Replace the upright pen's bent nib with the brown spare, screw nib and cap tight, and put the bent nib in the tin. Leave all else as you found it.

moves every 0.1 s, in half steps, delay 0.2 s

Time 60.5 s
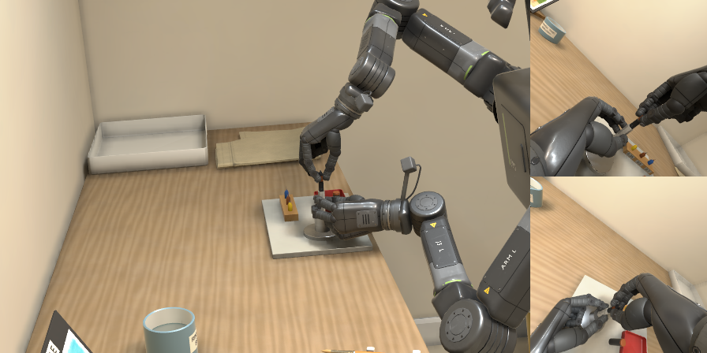C519 R518648669500600500400500498001t515539624i523555625m507555625r490541557l479542551e565580742 L518662668444509583583500556006t516465624i525444626m507443625r490457556l478458551e575686570

R500498500499404502500r500501500
R500498500499430502500t500504499i500498499m500498499 Lt502479492
Rt500499500i500501500m501500500r500499500
R501498498500494500500m501502500
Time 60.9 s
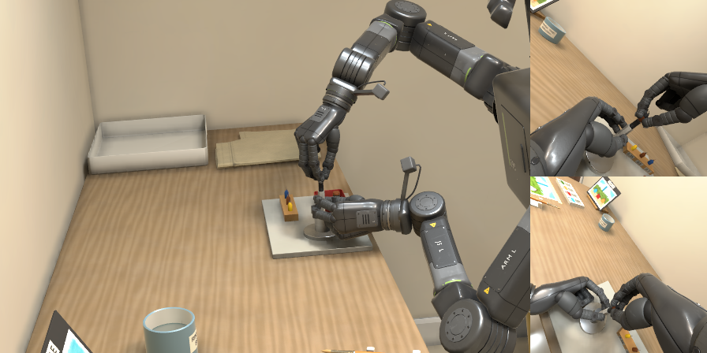C519 R518648670500600500423500437000t515539624i523555625m506554625r490542556l478542551e572590755 L518662668444509583583500556006t516465624i525444626m507443625r490457556l478458551e575686570

R503498497501508498500t500498500i500502500m500502500e500492497
R503498497501528498500t500498500i500502500m500503500e499478489
R503498497500558500500t500497500i500504500m500504500
R503498497500584500500t500496500i500504500m500505500e481466466
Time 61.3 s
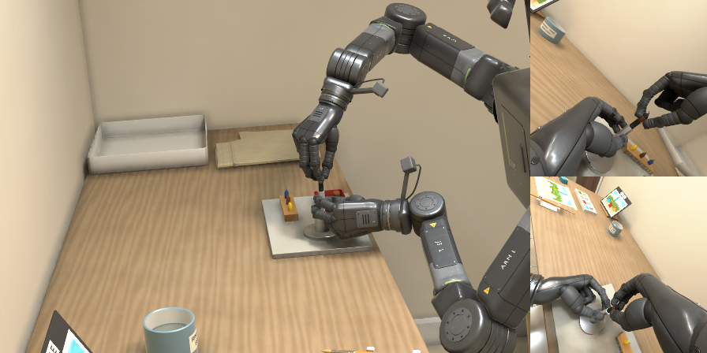C519 R518648670500600500426500432004t515537624i524557625m506556625r490541556l478542551e572592756 L518662668444509583583500556006t516465624i525444626m507443625r490457556l478458551e575686570

R504496495500598500500t500497500i500502500m500503500
R502496494500608500500r500499502l500499501
R501498496502614501500t500499500r500499506l500499503e450446403
R499498494502620501500t500499500l500499503
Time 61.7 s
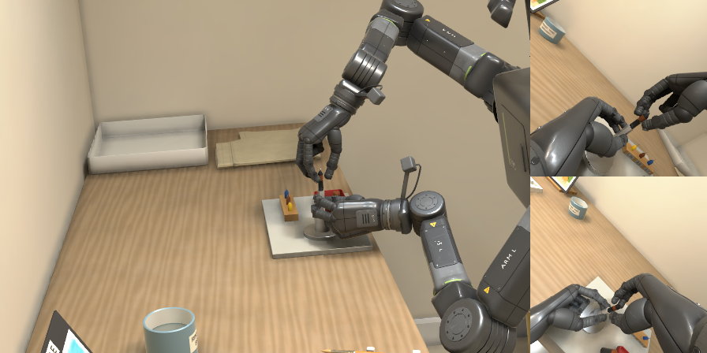C519 R519648670501600499402501479012t515534624i524561625m506561625r490541556l478542551e569586751 L518662668444509583583500556006t516465624i525444626m507443625r490457556l478458551e575685570

R499498494502620501500l501498505
R501496496500622500500r500500502l500500503e456470386
R503496497501620498500i500501500r500500502l500500503
R501498498501622498500r500500502l500500502
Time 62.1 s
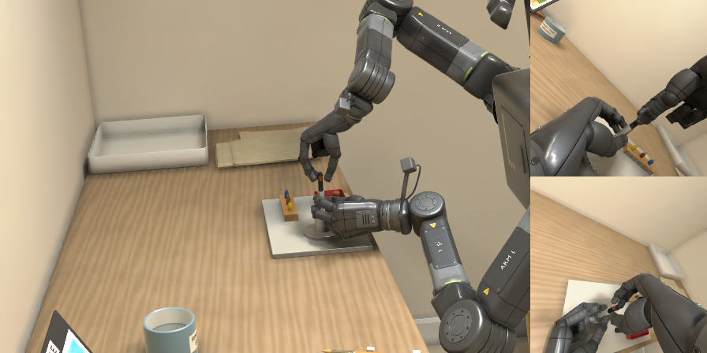C519 R518648669499600499415500553013t515533624i524561625m507561625r490540562l479540556e560578732 L518662668444509583583500556006t516465624i525444626m507443625r490457556l478458551e575686571

R500500497501620498500r500500502l500500502e473498410
R500500497500620500500r500500502
R500496497500620500500r500500502l500500501
R500498500500618500500e477524458
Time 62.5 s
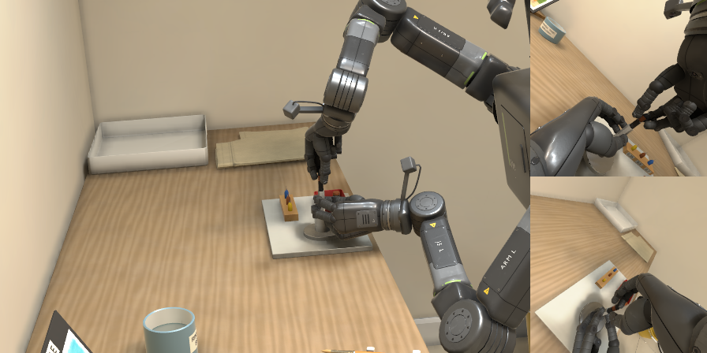C519 R518648669500600500478500598013t515533624i524561625m507561625r490540564l478540558e554576714 L518662668444509583583500556006t516465624i525444626m507443625r490457556l478458551e575686571

R499498502500618500500 Lt503478492
R499498502500618500500m500501500l501499501
R502498501500620500500
R500498503500616500500t500502500i500498500m500498500e493518518
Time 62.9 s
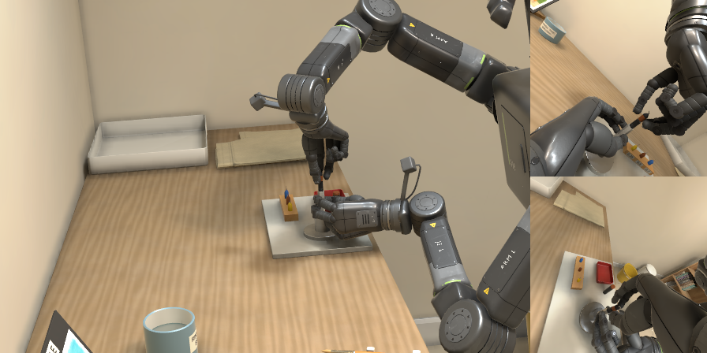C519 R517648669500600500553500585013t515533624i524562625m507561625r490540566l478540559e550579705 L518662668444509583583500556006t516465624i525444626m507443625r490457556l478458551e575686571

R500498503500584500500t500505500i500496500m500496500
R502498501500544500500i500496500m500495500
R504498498500514500500t500505500i500495500m500495500
Rt500505500i500495500m500495500
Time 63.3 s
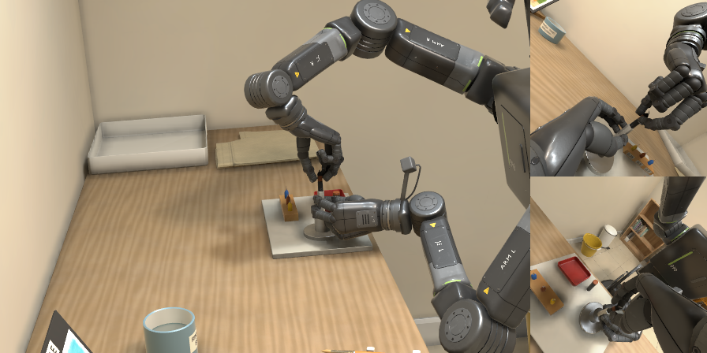C519 R517648669500600500593500535008t515535624i524559625m507559625r490540566l479539560e548582707 L518662668444509583583500556006t516465624i525444626m507443625r490457556l478458551e575686570

Rt500501500i500495500m500495500
Rt500501500i500498500m500499500
Rt500506498i499498499m500498499r500500499l500500499
R503498500500480500500t501512496i499497498m499497498r500500497l500500497
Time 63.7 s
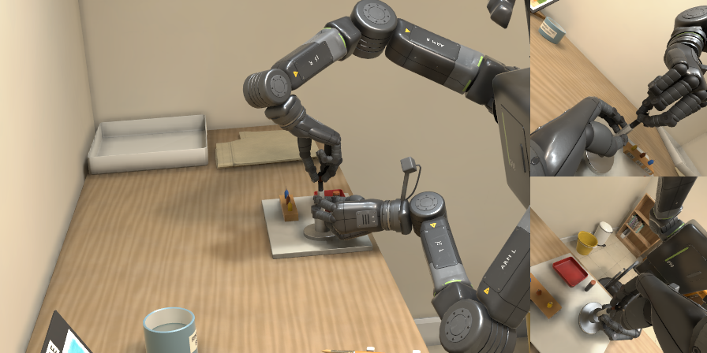C519 R517648669500600500595500532002t515537625i524555626m507554626r490540566l479539560e548583708 L518662668444509583583500556006t516465624i525444626m507443625r490457556l478458551e575686570

R503498500500438500500l501500497
R503498497500398500500t501511496i499495498m499495497r500500497
R504498495500380500500m500496498r500500497l501501497e510478482
R505498497500378500500
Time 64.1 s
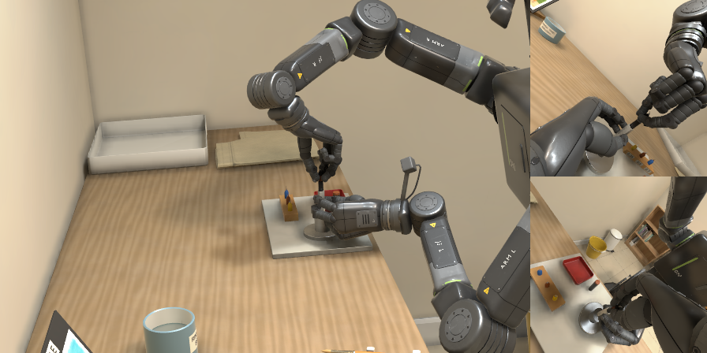C519 R517648669500600500584500554000t515539624i524555625m506554625r490540564l479539557e548582707 L518662668444509583583500556006t516465624i525444626m507443625r490457556l478458551e575686570

R506496499502378501500r500500497
R504496501502378501500r500500497l500500498e522472531
R503498500500378500500
R503498500500376500500t500509497r500501497l500500498
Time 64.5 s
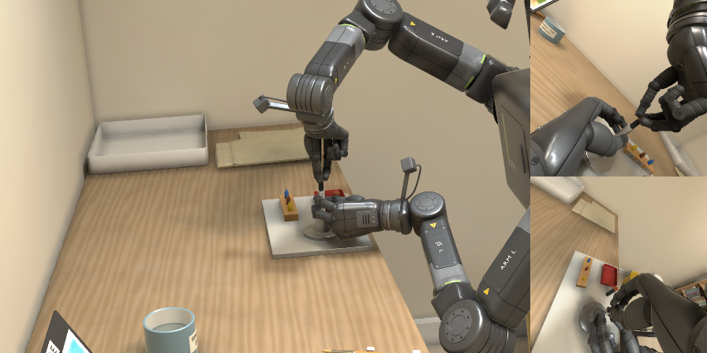C519 R518648669500600500521500598000t516540624i524555625m506554625r490540560l479540555e550578706 L518662668444509583583500556006t516465624i525444626m507443625r490457556l478458551e575686571

R504498501500378500500e530488574
R504498501500378500500
R504498501500378500500r499501499l500501499
R504496501500378500500e542522609
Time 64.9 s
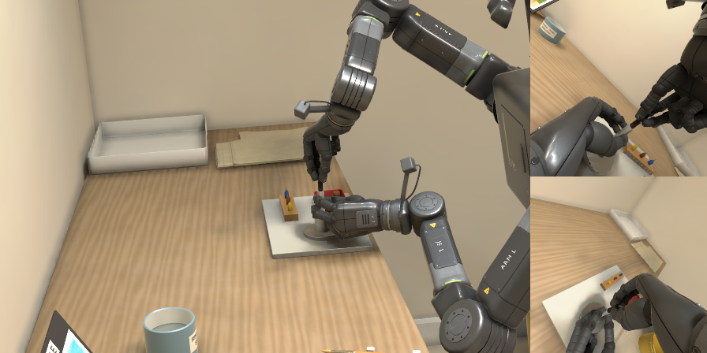C519 R518648669500600500444500583000t516540624i524555625m506554625r491541557l479540552e555574716 L518662668444509583583500556006t516465624i525444626m507443625r490457556l478458551e575686570

R503496503500376500500
R503498503500380500500r500501499l500501499
R502498501499384502500e550554603
R502498501499388502500
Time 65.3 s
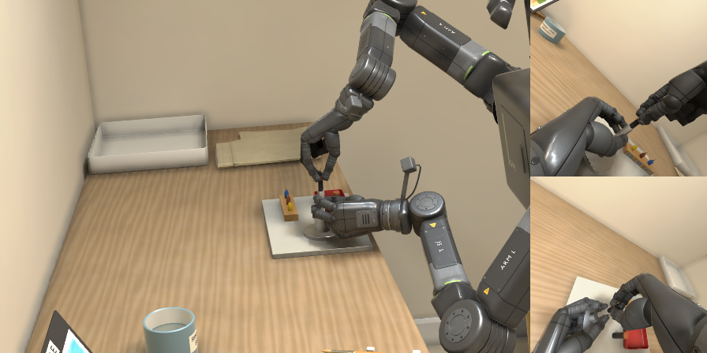C519 R518648669501600500401501517000t516540624i524555625m506554625r490541557l478541552e563578736 L518662668444509583583500556006t516465624i525444626m507443625r490457556l478458551e575686570

R502498501499398502500
R500498500500406500500
R498498499500428500500t500508498i499496499m500497499r500501500l500500501
Rt500502499i499500499m500501499r500500503l501498502
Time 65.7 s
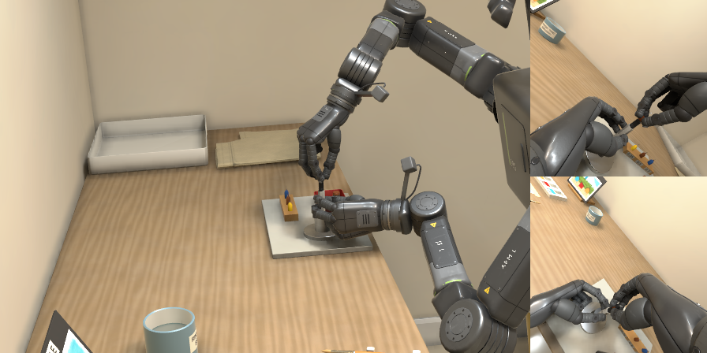C519 R519648670500600500414500449000t516540624i524555625m506554625r490542556l478542551e571588753 L518662668444509583583500556006t516465624i525444626m507443625r490457556l478458551e575686570

R501498498500492500500t500495500i500505500m500506500r500498508l500499504 Li496512495
Rt500493500i500506500m500507500r500498508l500498505
Rt500492500i500506500m500507501r500499504l500499504
Rt500495500i500503500r500500502l500500502
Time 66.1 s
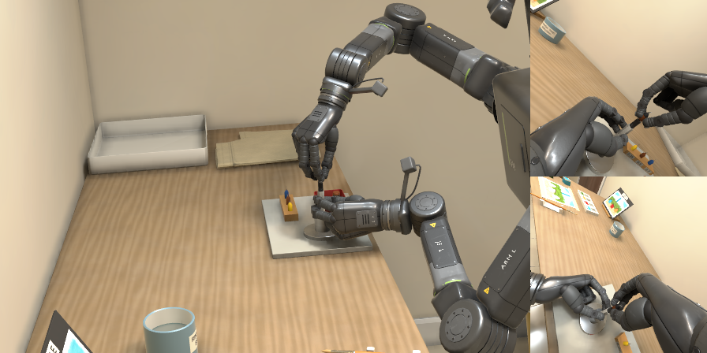C519 R518648670500600500428500431004t515538624i524558625m506557625r490541561l478540554e572593756 L518662668444509583583500556006t516465624i524444626m507443625r490457556l478458551e575686570

Rt500498500i500501500m500501500r500500502l501500502
R501498498500506500500
R503498497500532500500e500478490
R503498497502564501500l500500502
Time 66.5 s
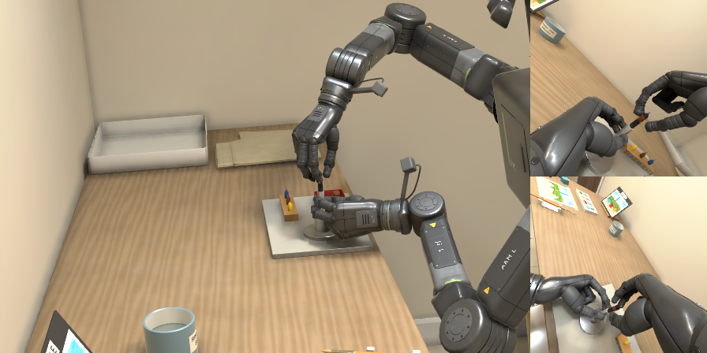C519 R518648670500600500428500431015t515532624i524562625m506562625r490540565l478540557e572592756 L518662668444509583583500556006t516465624i524443626m507443625r490457556l478458551e575686570

R504498495502588501500e479458459
R504496495502602501500
R502496494500610500500
R501498496500618500500
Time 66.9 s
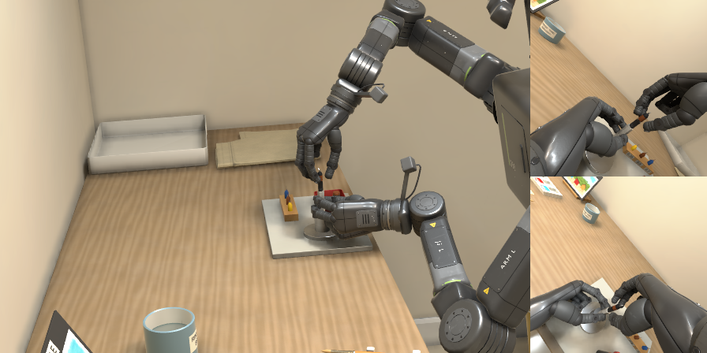C519 R518648670500600500406500466015t515532624i524562625m506562625r490540566l479539560e571587752 L518662668444509583583500556006t516465624i524443626m507443625r490457556l478458551e575686570

R499498494500624500500e449448386
R501498496500626500500
R501496496502616501500t500503500i500497500m500497500
R503498497503580500500t500504500i500496500m500495500
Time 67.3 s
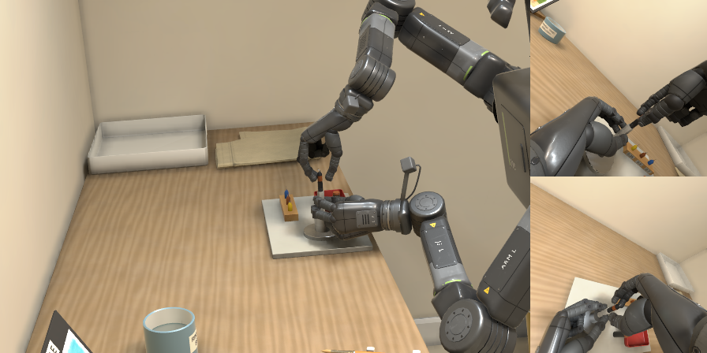C519 R518648669500600499409501541015t515532624i524562625m506562625r490540566l478539560e562579736 L518663668444509583583500556006t516465624i524443626m507443625r490457556l478458551e575686570

R503498497501542498500i500496500
R503500500500516500500t500504500i500495500m500495500
R503498500500510500500t500504500i500495500m500495500
R503498500500508500500i500495500m500495500
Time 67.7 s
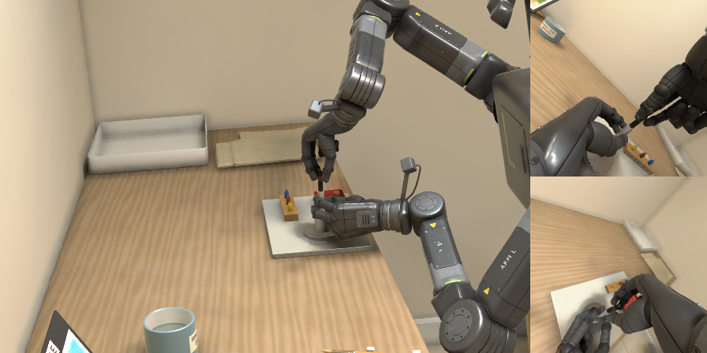C519 R518647669500600500437500578007t515535624i524558625m506557625r490540566l478539560e556575721 L518662668444509583583500556006t516465624i524443626m507443625r490457556l478458551e575686570

R501498498500510500500t499500500i500499500m500497500
R501498498500508500500t500504499i499498499m500499499r500500499l500500499 Lt502478492m499508497
R501498498500500500500t500506498r500500497l501500497
R503498500500462500500i499496499m500498499
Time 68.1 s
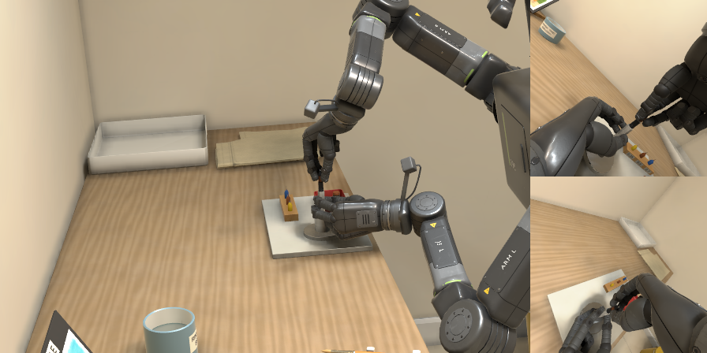C519 R518647669499600500442500581002t515537625i524555626m506553626r490540566l478539560e556575720 L518662668444509583583500556006t516465624i524444626m507443625r490457556l478458551e575686570

R503498500500422500500t500504499i499497499r500500497e526502563
R503498503500398500500i499496499r500501498l500500498
R503498503500392500500r500501498
R503498503500392500500t501505499l500501498
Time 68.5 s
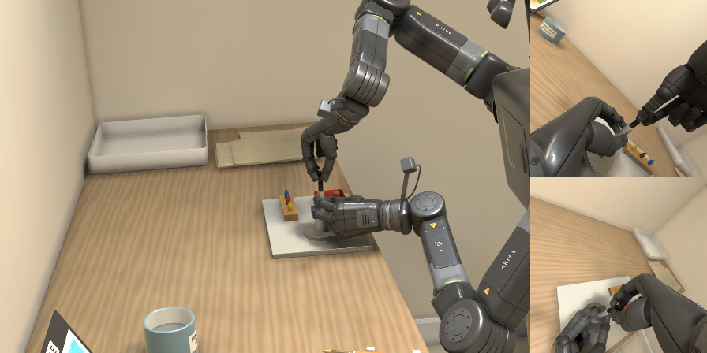C519 R518648669500600500420500561001t515538624i524555626m506554625r490540563l479539557e557576724 L518662668444509583583500556006t516465624i524444626m506443626r490457556l478458551e575686570

R503498503500392500500t501506498r500501498e547546598
R504498501500390500500m500497499
R503498500500392500500t501506498l500500499
R502498501499398502500i499496498
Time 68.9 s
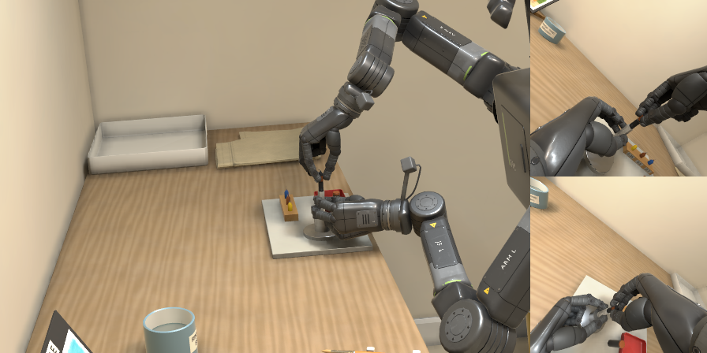C519 R518647670500600500400500494001t515538624i524555626m506553626r490542560l479540555e565582743 L518662668444509583583500556006t516465624i524444626m506443626r490457556l478458551e575686570

R500498500499406502500
R500486500499432502500e512524520
R501472498
R501470498500490500500
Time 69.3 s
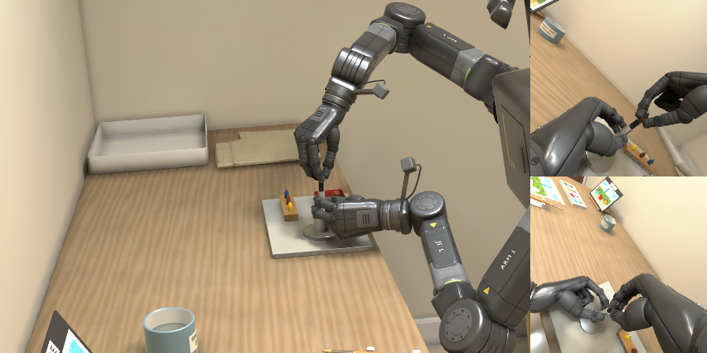C519 R518647670500600500424500435001t515538624i524555625m506553626r490542560l479540554e572592755 L518662668444509583583500556006t515465624i524444626m506443626r490457556l478458551e575686570

hold
R501492498
hold
hold
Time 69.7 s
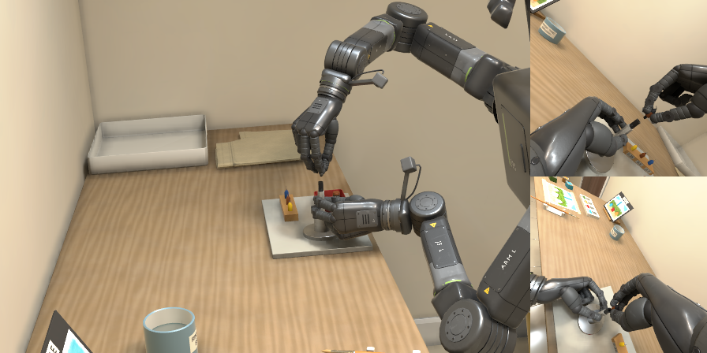C519 R518644670500600500430500429001t515538624i524555625m506553626r490542560l479540554e573592756 L518662668444509583583500556006t515465624i524444626m506443626r490457556l478458551e575686570

R505500507501510498500
R506500518504524498500
R511502540508546494500
R513504557512566492500
R515506567513578490500e520472501
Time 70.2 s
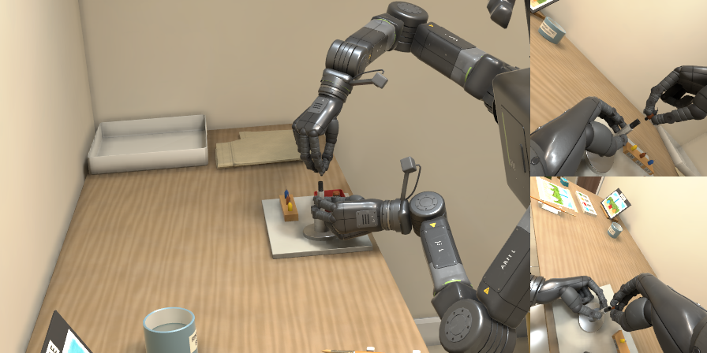C519 R518644671501600501426501433001t515538624i524555625m506553626r490542560l479540554e573591757 L518662668444509583583500556006t515465624i524444626m506443626r490457556l478458551e575686570

R515506570515580491500e517468495
R515504570515582491500
R515506570516582490500
R515508570516582490500
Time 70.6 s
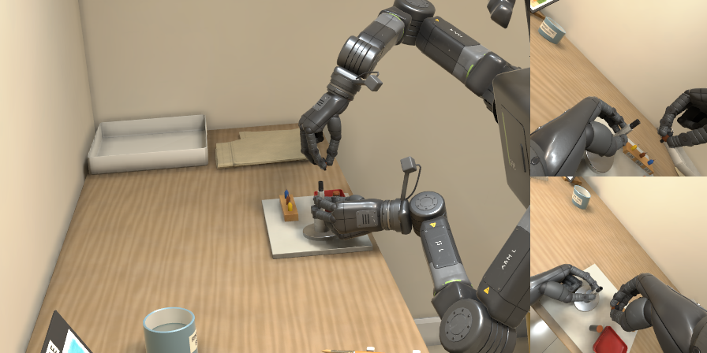C519 R521645684508599506404509473001t515538624i524555625m506553626r490542560l479540554e577587757 L518662668444509583583500556006t515465624i524444626m506443626r490457556l478458551e575686570

R515514570516580490500e493480484
R514522568516582490500e486482479
R512532561514582489500e478490477
R509550543514582489500e460498467
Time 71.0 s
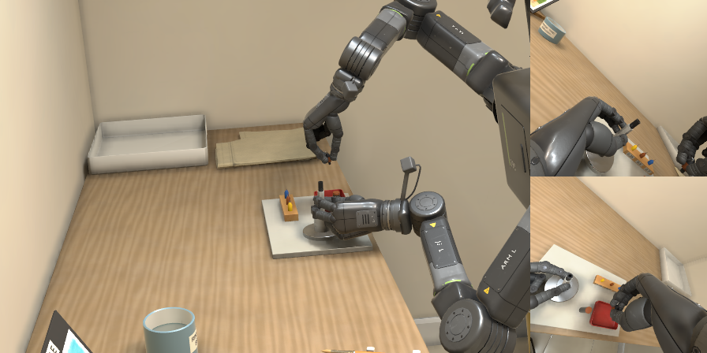C519 R524647697518598508405515526001t515538624i524555625m506553626r490542560l479540554e577584755 L518662668444509583583500556006t515465624i524443626m506443626r490457556l478458551e575686570

R505560525513576490500e449506461
R504564511512560492500e449510461
R502556504508538496500i500496500m499497498r499500499
R503540500
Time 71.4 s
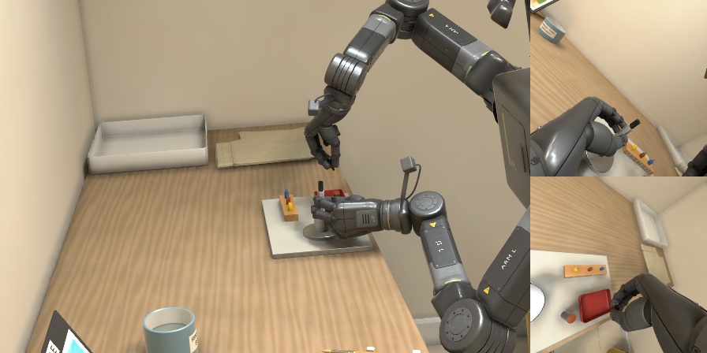C519 R526656706528596504433517572001t515538624i524555625m506553626r490542560l479540554e571583750 L518662668444509583583500556006t515465624i524443626m506443626r490457556l478458551e575686570

R501526498
R503510497500500500500 Lt502479491i498512496m499509495
Ri498495498
hold
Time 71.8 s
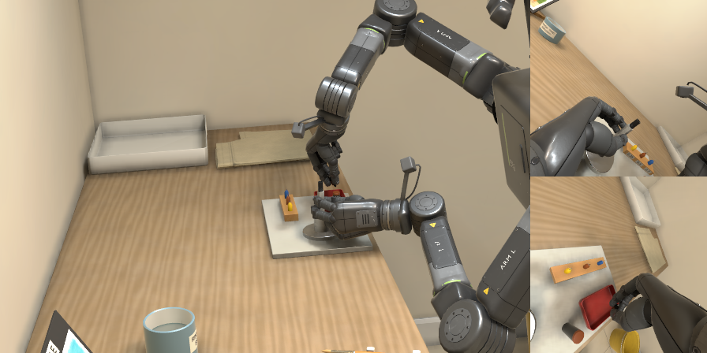C519 R526664707530595502446515583000t515539624i525555626m506551624r490542559l478540554e566585746 L518662668444509583583500556006t515465624i524443626m506443626r490457556l478458551e575686570

R501498498t501504499i498496498m501500500
Rr500500501
R501500498
R501504498l501500501
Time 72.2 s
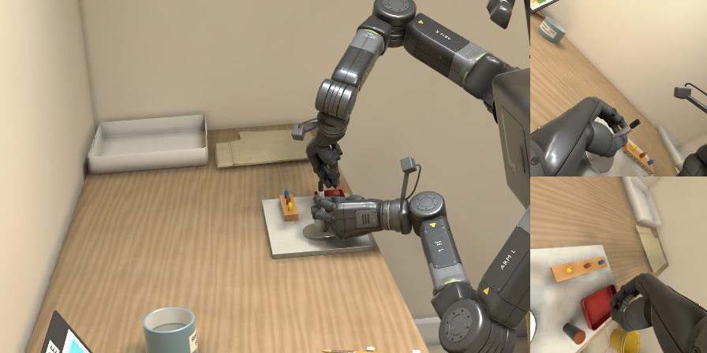C519 R526665707531595502446515583000t515539624i524554626m506551624r490542559l478540554e566586746 L518662668444509583583500556006t515465624i525444626m505443625r490457556l478458551e575686570

R501514498
R501524498
R503530497
R503530497
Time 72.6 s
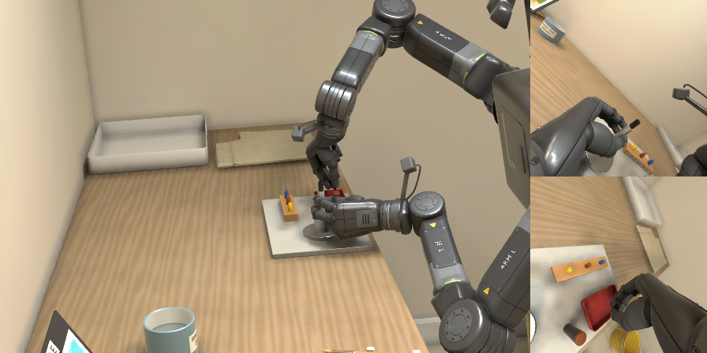C519 R526666707531595502446515583000t516539624i524555626m506551624r490542560l479540555e565586746 L518662668444509583583500556006t515465624i525444626m505443625r490457556l478458551e575686570

R504526498e491526505
R503516500e494526508
R500508500t500502499i500498499e496520507
Rt501500500i500499500e497512503
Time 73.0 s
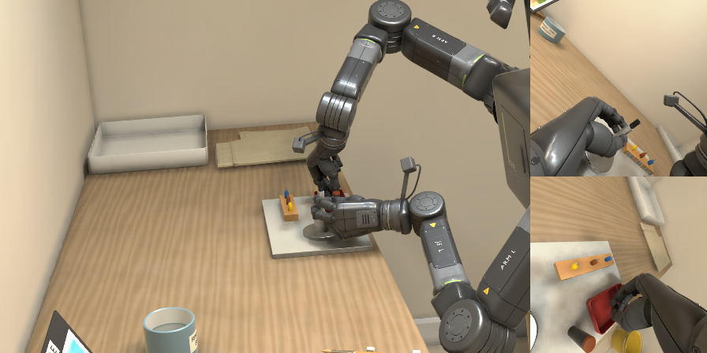C519 R526672707531595502446516583000t516539624i524555626m506551624r490542560l479540555e563590746 L518662668444509583583500556006t515465624i525444626m505443625r490457556l478458551e575686570

Rt500499500i500501500m500501500
Rt500498500i499502500m500502500
Rt500497500i499502500m500503500
Rt500497500i499503500m500504501
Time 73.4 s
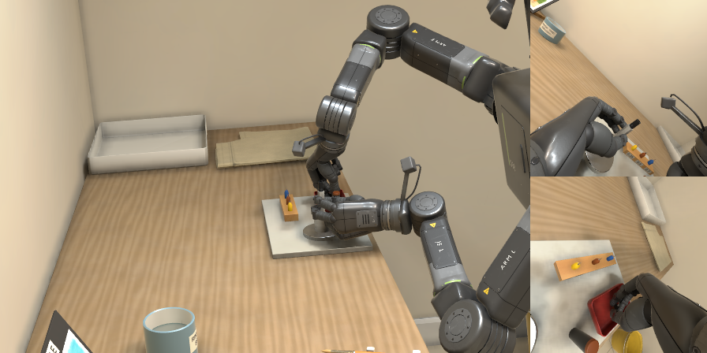C519 R526674707531595502446516583001t516538624i525556626m506551624r490542560l479540555e563593747 L518662668444509583583500556006t515465624i525444626m505443625r490457556l478458551e575686570

Rt500495500i500507499m500510501r500500502l500500502
Ri500505499r500498503l500499503
Rt499497500r500498503l500499504
Ri500499500r500499503
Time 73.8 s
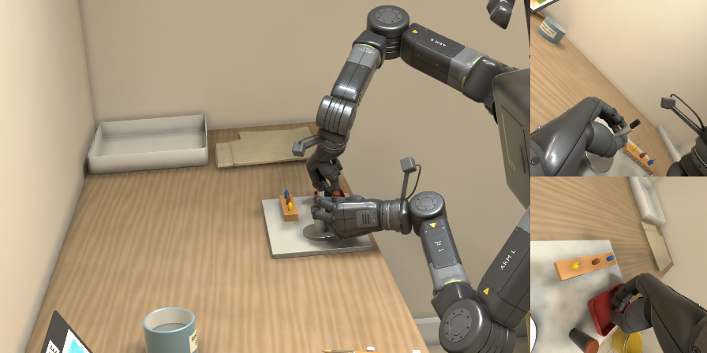C519 R526674707531595502446516583008t516535624i524560626m506556625r490542561l479540555e563593747 L518662668444509583583500556006t515465624i525444626m505443625r490457556l478458551e575686570

Ri500499500
Rr500500502
R504500498
hold
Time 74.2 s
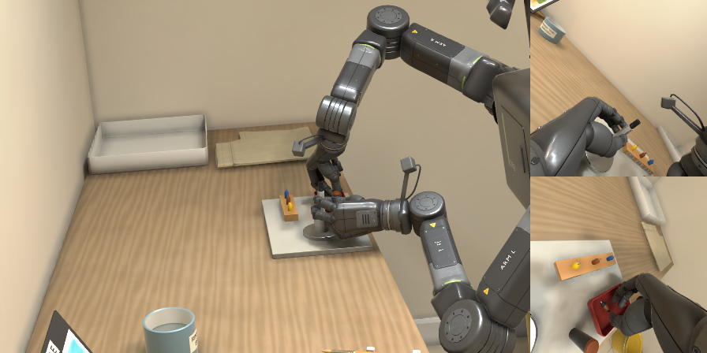C519 R526674707531595502446516583015t515532624i524562625m506562625r490540564l478539559e563593747 L518662668444509583583500556006t515465624i525444626m505443625r490457556l478458551e575686570

hold
R501498498
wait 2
R501494498
R501488498
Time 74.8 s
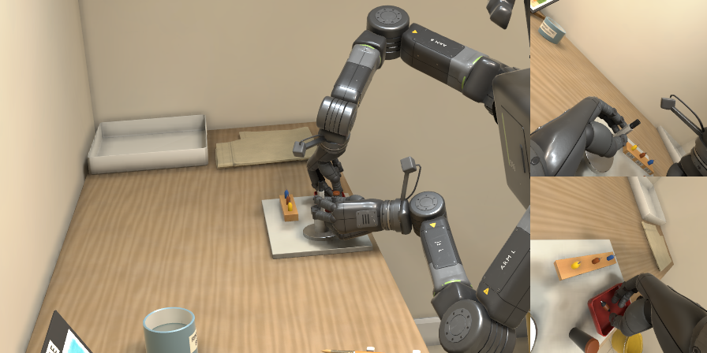C519 R526674707531595502446516583015t515532624i524562625m506562625r490540565l478539559e563593747 L518662668444509583583500556006t515465624i525444626m505443625r490457556l478458551e575686570

R501476498
R501466498500498500500t500497500i500503500m500503500
R501462498499490502500
R503460497496482502500
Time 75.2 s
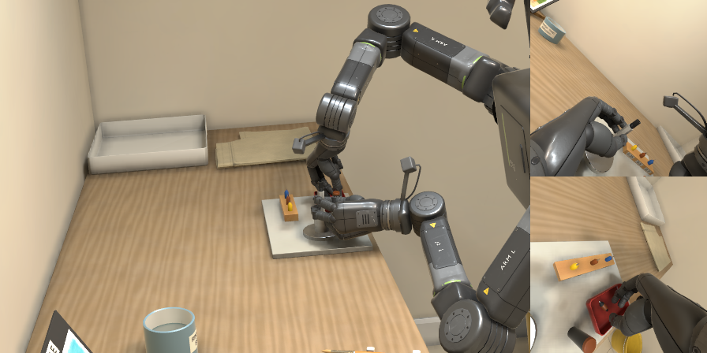C519 R526671707531595502446515583016t515532624i524562625m506563625r490540565l478539559e563592747 L518662668444509583583500556006t515465624i525444626m505443625r490457556l478458551e575686570

R500460497493472505500
R495462496491464505500
R488468496491460508500
R481472495491460508500e531496525
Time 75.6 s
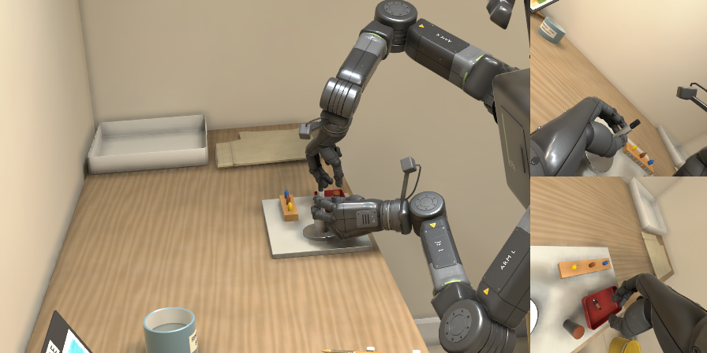C519 R526665707528596503435517575021t515529624i524565625m506565625r490540565l478539559e567590750 L518662668444509583583500556006t515465624i525444626m505443625r490457556l478458551e575686570

R474480494490460510500
R469488493491460511500
R468494492491460511500 Lt502480493i497513495
R468496492493460512500
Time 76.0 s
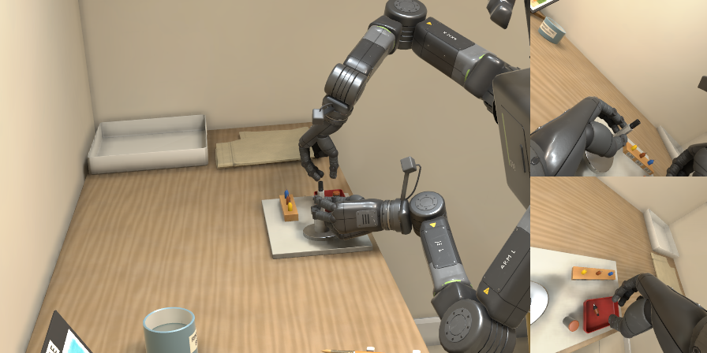C519 R521660706523597503417517554021t515529624i524565625m506565625r490540565l478539559e573589755 L518662668444509583583500556006t515465624i525444626m505443625r490457556l478458551e575686570

R468498492493460512500
R468498492493462512500
R468498492491462514500
R467498493493462515500
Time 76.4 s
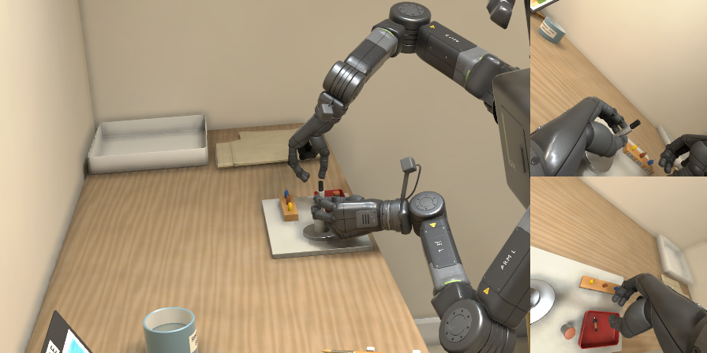C519 R515660705515599504405513529021t515529624i524565625m506565625r490540566l478539559e576593759 L518662668444509583583500556006t515465624i525444626m505443625r490457556l478458551e575686570

R469498493495460516500
R469498493495462516500
R468500492496472512500e505510507
R469504493496482507500e496504499
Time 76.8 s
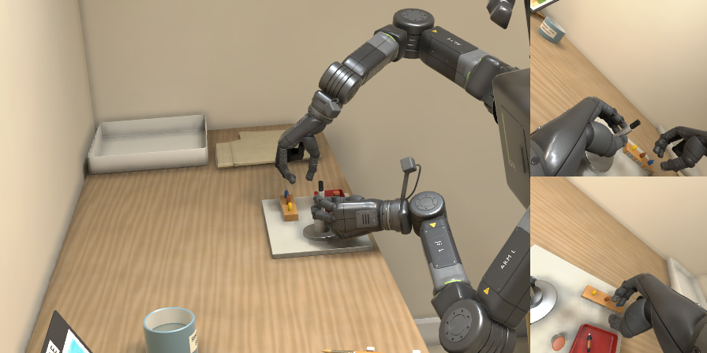C519 R508660704505600502400505504021t515529624i524565625m506565625r490540566l478539559e579597763 L518662668444509583583500556006t515465624i525444626m505443625r490457556l478458551e575686570

R477512494e488500493
R488518496
R495516496499500502500
R498510499
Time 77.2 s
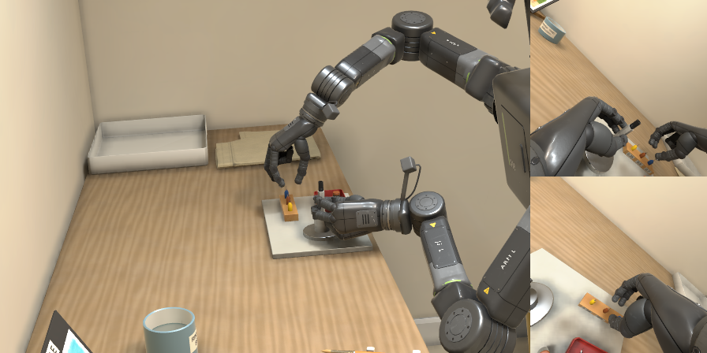C519 R502662703500600500400501493021t515529624i524565625m506565625r490540566l478539559e579598763 L518662668444509583583500556006t515465624i525444626m505443625r490457556l478458551e575686570

hold
hold
hold
R503502497
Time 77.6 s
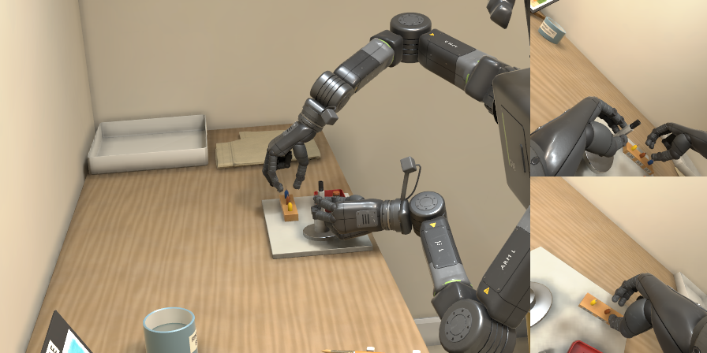C519 R501664703500600500400500493021t515529624i524565625m506565625r490540566l478539559e578599763 L518662668444509583583500556006t515465624i525444626m505443625r490457556l478458551e575686570

R503508497
R503518497
R503526500
R503528500
R503526500
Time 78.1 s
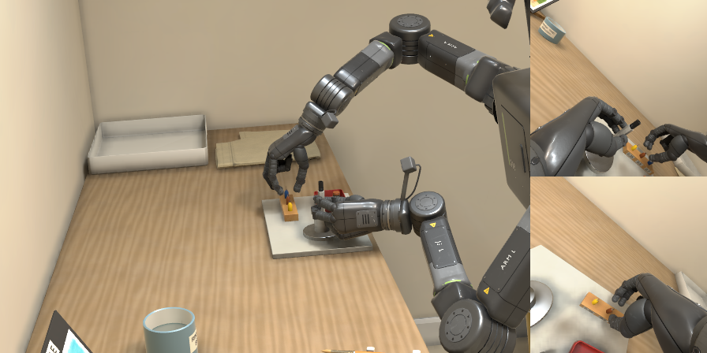C519 R501667703500600500400500493021t515529624i524565625m506565625r490540566l478539559e577600763 L518662668444509583583500556006t515465624i525444626m505443625r490457556l478458551e575686570

R503518497
R503510497
hold
R501498498
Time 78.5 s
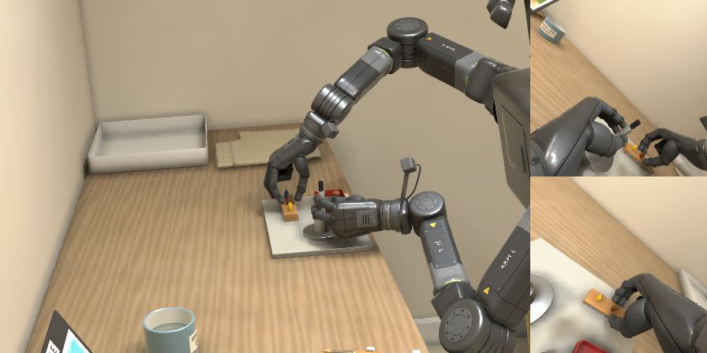C519 R502672703500600500400500493021t515529624i524565625m506565625r490540566l478539559e577602763 L518662668444509583583500556006t515465624i525444626m505443625r490457556l478458551e575686570

hold
Rt500505500i500495500m500496500 Lt503479492i496513494m500508496
R501498498
Ri500495500m500496500
Rt500504500i500495500m500495500
Rt500503500i500495500
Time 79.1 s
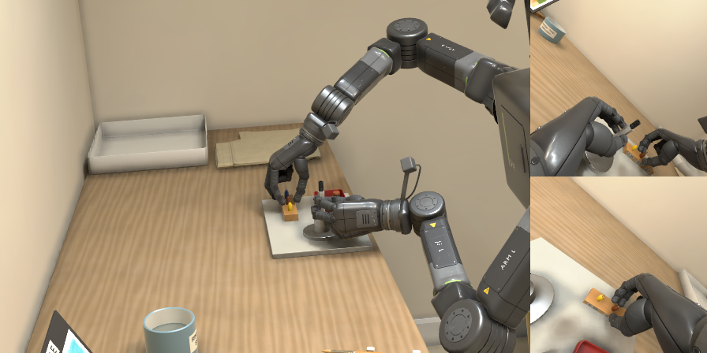C519 R502672703500600500400500493015t515532624i524562625m506563625r490540566l478539559e576603763 L518662668444509583583500556006t515465624i524444626m505443625r490457556l478458551e575686570

Rt500503500i500495500m500495500
Rt500504500i500494500m500495500
Ri500494500m500495500
Rt500502500m500495500
